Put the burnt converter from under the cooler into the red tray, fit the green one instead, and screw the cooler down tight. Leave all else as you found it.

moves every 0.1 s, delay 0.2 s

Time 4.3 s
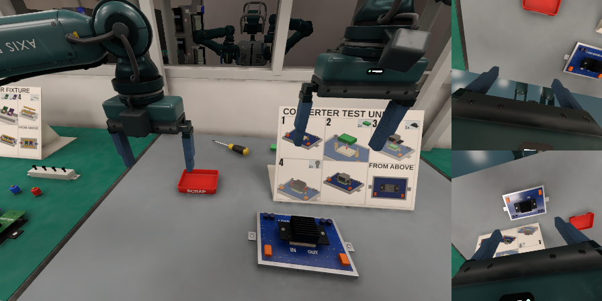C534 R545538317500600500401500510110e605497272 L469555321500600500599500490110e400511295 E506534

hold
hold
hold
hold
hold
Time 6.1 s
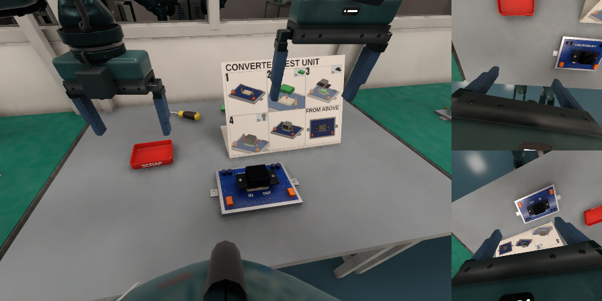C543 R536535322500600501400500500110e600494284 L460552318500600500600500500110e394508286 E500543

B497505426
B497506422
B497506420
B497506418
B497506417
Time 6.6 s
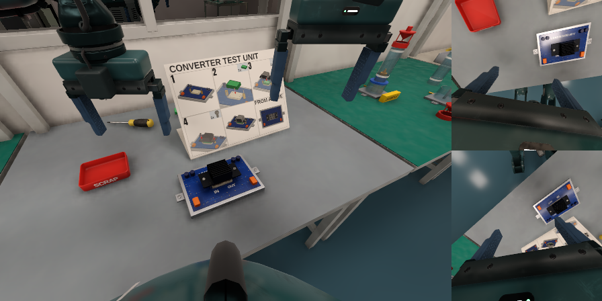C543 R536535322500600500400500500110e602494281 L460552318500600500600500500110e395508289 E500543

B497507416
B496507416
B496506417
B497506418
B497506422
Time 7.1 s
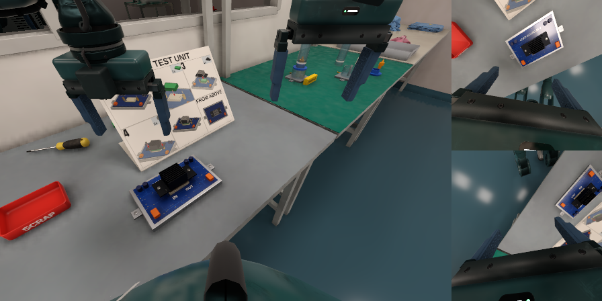C543 R536535322500600500400500500110e600494284 L460552318500600500600500500110e394508286 E500543

B497506424
B497505428
B498505432
B498504437
B498504443
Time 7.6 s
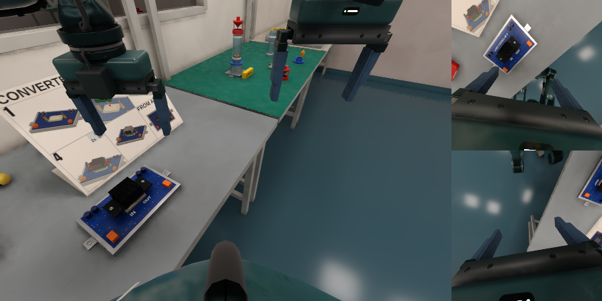C543 R536535322500600501400500500110e602494282 L460552318500600500600500500110e395508288 E500543

B498504450
B498503456
B498503463
B499502470
B499502478
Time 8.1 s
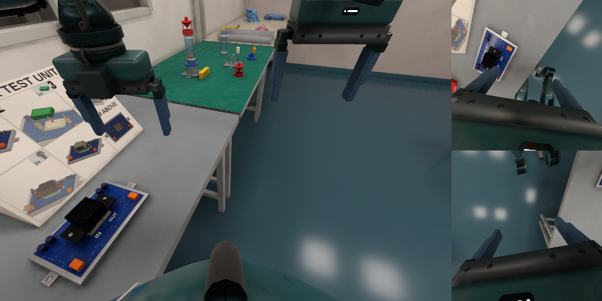C543 R536535322500600501400500500110e600494284 L460552318500600500600500500110e394508286 E500543

B499501486
B500500493
hold
hold
hold
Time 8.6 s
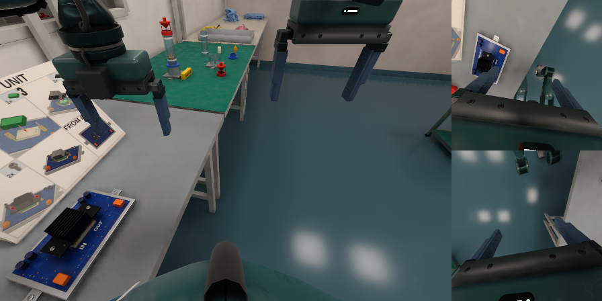C543 R536535322500600501400500500110e600494284 L460552318500600500600500500110e394508286 E500543

hold
hold
R498501500500512503460 L492502496501496500460
R495502499499523506460 L482504491502491500460
R494502498498528507460 L472505485503487499460
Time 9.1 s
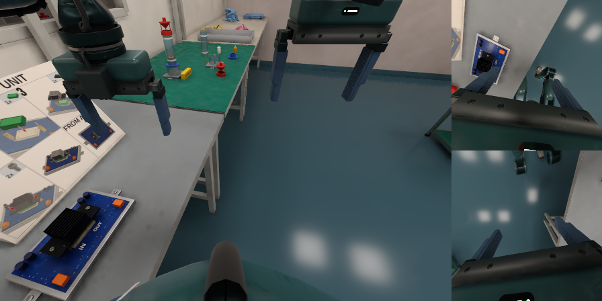C543 R536535322500600500400500500110e600494284 L460552318500600500600500500110e394508286 E500543

R494503499498528507460e505498493 L465507481503483499460
R494503499497528507466e505497493 L459508478503480499468
R494502499497527507500e505499494 L456509477504479499500
R494502499496528507500e505500494 L454509476504478498500
R494502499495528507500e505500494 L454510476504478498500
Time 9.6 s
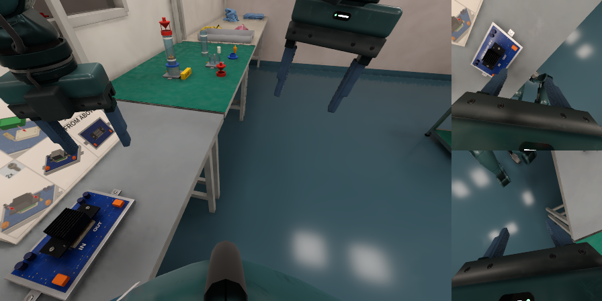C543 R533536322488599500412489546072e603494281 L444555310500600505597498526072e380515272 E500543

R494502499494527507500e505499495 L454509476504478498500
R494502499494527507500e505499495 L454509476503479498500
R494503499493527507500e505500494 L454510476503478497500
R494503499492526507500e505500494 L454510476504478497500
R495502499491527507500 L454509476504478496500
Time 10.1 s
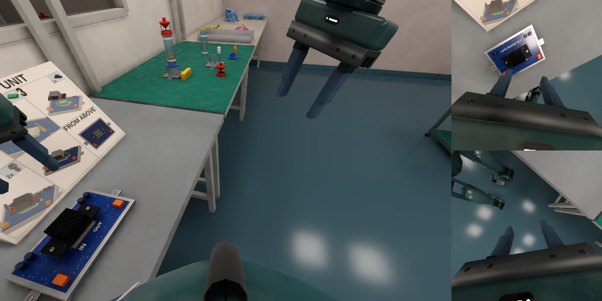C543 R530538321474597501453487587056e606493278 L417561296501599514575490565058e367539238 E500543

R495501499491526507500 L455509476504479496500e511533449
R494502499490526507500 L454509476504479496500e515523446
R494502499489526507500 L453509475503478495500e519511445
R494502499489525507500 L453509476503478495500e521502448
R495502499488525507500 L453510478504479495500e523493450
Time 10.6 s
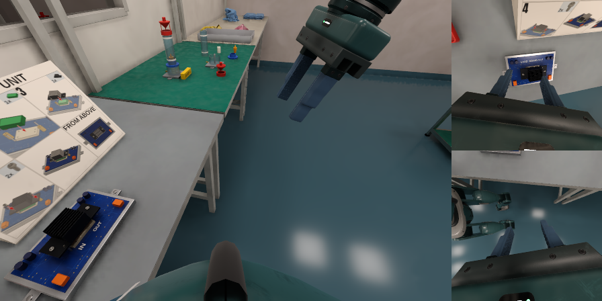C543 R527538321463593500497498600056e608493275 L396565285502597522546479586058e371554215 E500543

R495502499487525507500 L452510481504479495500e522486456
R494502499487524507500 L451510485504479494500e517485470
R494502499486524506500 L449512492504479494500e509492485
R494502499485524506500 L449515499504479494500e501500499
R494502499485524507500e506506499 L450516507504479493500e494502509
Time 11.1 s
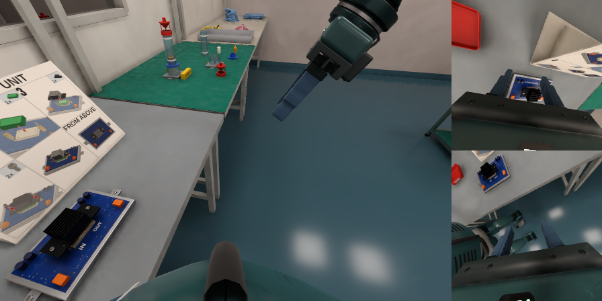C543 R524540320451587500540523589056e610493273 L370570274502595530506470595058e382551191 E500543

R495501499485523507500e508508500 L451515513504479492500e489500515
R495501499484522507500e505505498 L452515515504479492500e487499519
R494501499483522507500e505506499 L452516517504479492500e486499523
R494502499482522507500e506508501 L452516518504480492500e485499526
R495502500482521507500e505506500 L453515519504480492500e485497529
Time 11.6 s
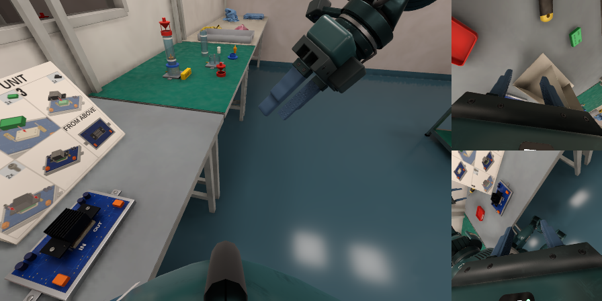C543 R521541320440580500568551553056e612495272 L343578277503593538465466587058e379550195 E500543

R495502499482521507500 L454516521504480491500e484496534
R495501499482519506500 L457517525504480491500
R497500500489511504500e503504501 L464517533504480490500
R499500500496504501500 L472518540504481490500
L482517544504482491500
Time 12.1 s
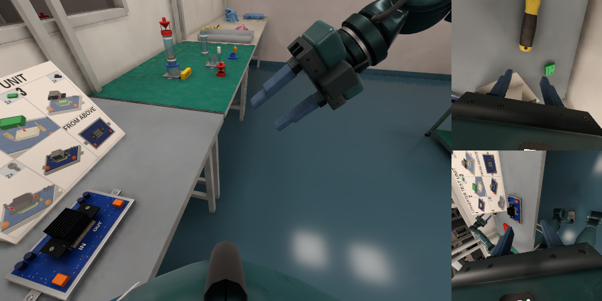C543 R518541319430571500571570504056e615498271 L318587287503589545430470565058e371548212 E500543

L490515543504483492500
L495511538503486493500
L497509532502489494500
L498507525502492496500
L499505518502494497500
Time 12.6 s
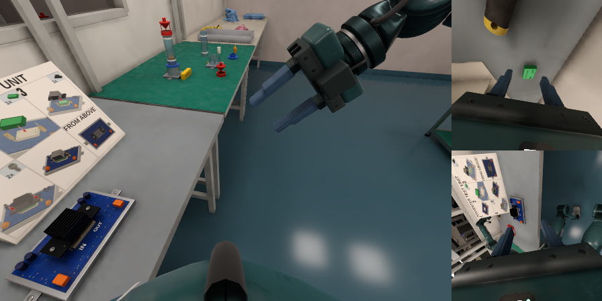C543 R518542319429571501571571499056e615498271 L309597308503586552408482536058e367541237 E500543

L500502510
hold
L500500501500499500500
hold
L500500500500500500500
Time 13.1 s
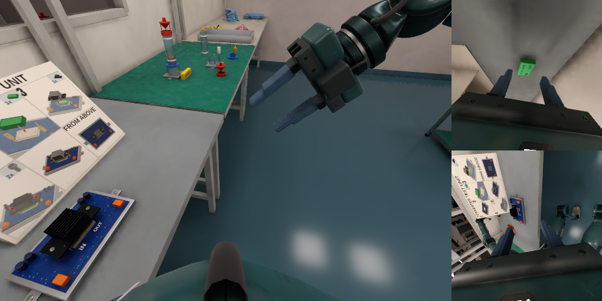C543 R518542319429571501571571499056e615498271 L308599315503584553405485529058e367540242 E500543

hold
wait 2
L502507506500500499494
L504515512
L504519515
L503519514499500500500
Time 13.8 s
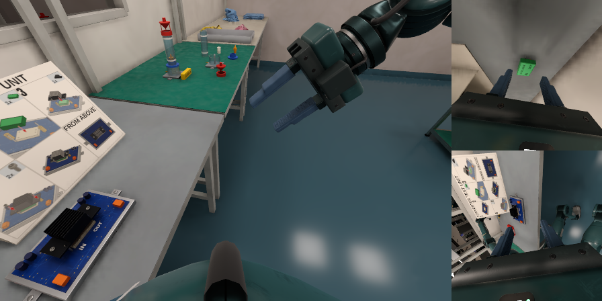C543 R518542319429571501571571499056e615498271 L309600316503584554405486528055e367540243 E500543

L502516511
L501512508
hold
L500501501
hold
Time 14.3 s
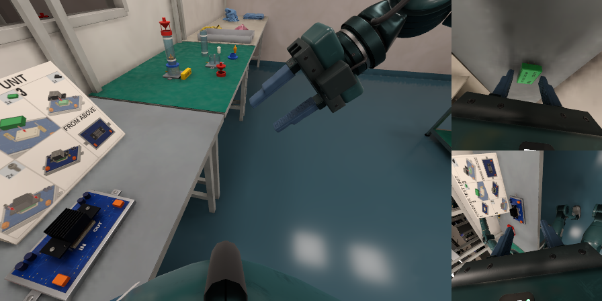C543 R518542319429571500571571499056e615498271 L310609322504585553405486528052e369542253 E500543

L500500500500500500460
L500500500500500500460
L500500500500500500460
L500500500500500499461
hold
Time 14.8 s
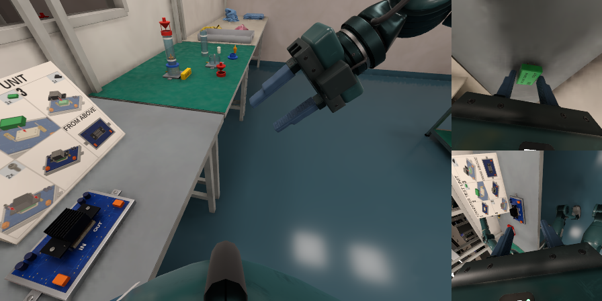C543 R518542319429571500571571499056e615498271 L310609322503585553405486528039e369542254 E500543

L500500500500500500500
hold
hold
hold
L499495496
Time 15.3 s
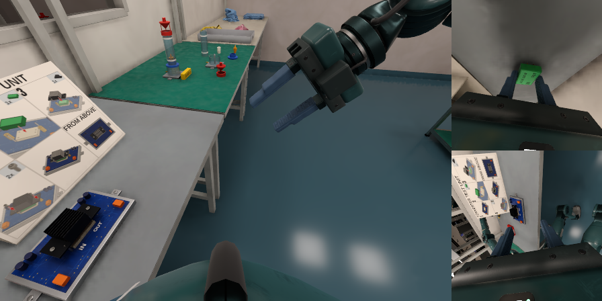C543 R518542319429571500571571499056e615498271 L310609322504585553405487528038e369542254 E500543

L499488492
L499481488
L500477484
L502475476
L504476468500500499500
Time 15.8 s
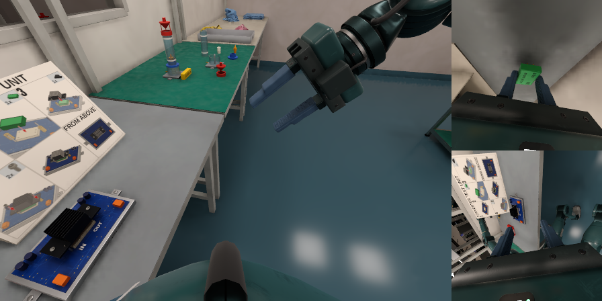C543 R518542319429571500571571499056e615498271 L310602317504585553405486528038e367540245 E500543

L508482459499502499500
L512489453499506500500
L514494451498512501500
L516497453496516501500
L523498457496519500500
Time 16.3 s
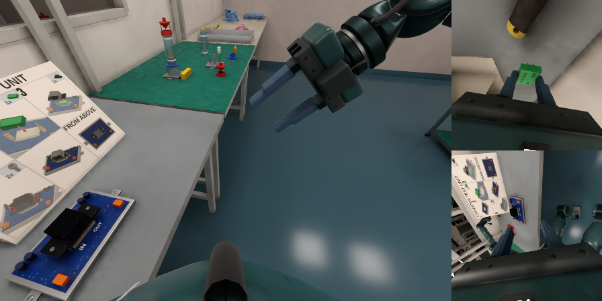C543 R518542319429571500571571499056e615498271 L314593295507586551408486537038e369546220 E500543

L531499461497520500500
L539500470498520500500
L545502477498520499500
L548502483499520499500
L549502484499520498500
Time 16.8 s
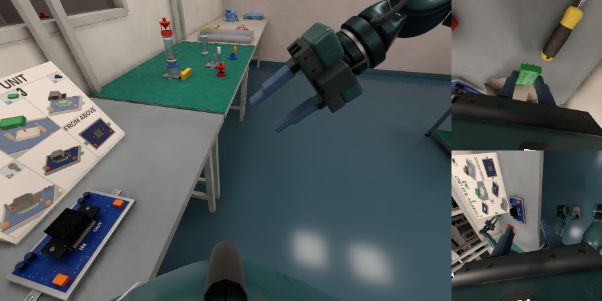C543 R518542319429571500571571499056e615498271 L331592277522588542426487566038e375548204 E500543

L550501485500520498500e513506479
L550502486501520498500e512507482
L550502486501520497500e513506482
L549503485501520496500
L545506487502518496500
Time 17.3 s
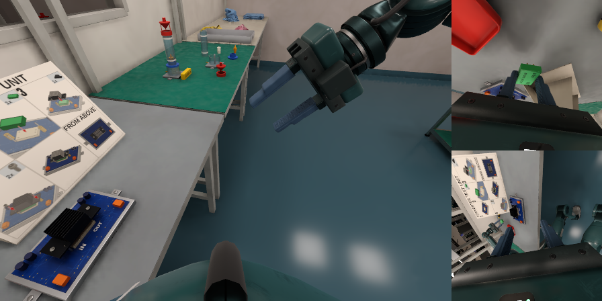C543 R518542319429571500571571499056e615498271 L354593269535588533450488586038e381550193 E500543

L538510489502516497500
L529516492502513497500
L519519495501509497500e505507496
L511518497e503508499
L506514498
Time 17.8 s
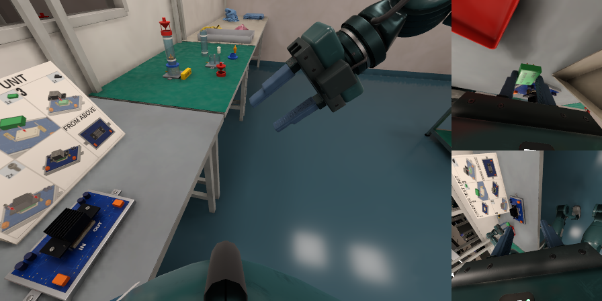C543 R518541319429571500571571499056e615498271 L374598263547585524476487596038e387552186 E500543

L503508499
hold
hold
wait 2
L500503500
L499507500
